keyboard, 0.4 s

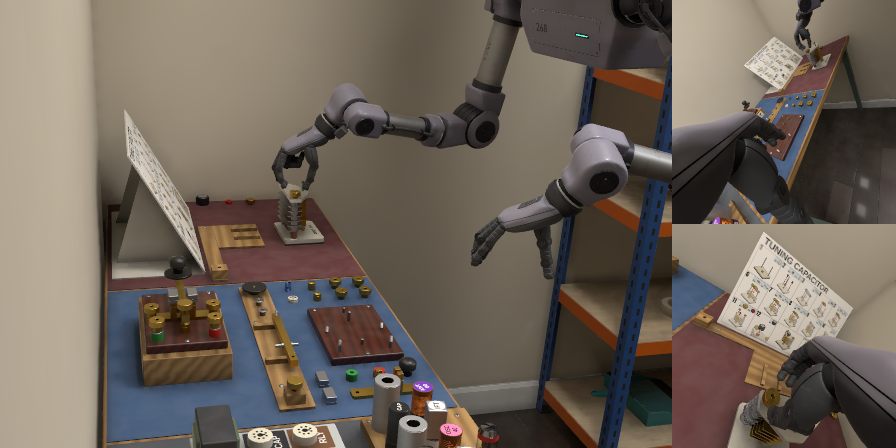R -66 572 1834, -5 100 0, -100 -5 4, 34, tips 15 22 124, 23 72 125, 5 72 125, -11 41 65, -27 38 59. L 329 532 1304, -5 100 2, 91 5 -42, 96, tips 15 12 123, 26 -105 124, 5 -106 125, -16 -106 122, -40 -102 103. Base. Camera 721, 2 34 94, 100 -5 0

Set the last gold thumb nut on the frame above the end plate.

R> a38 r7 w55 i3 q6
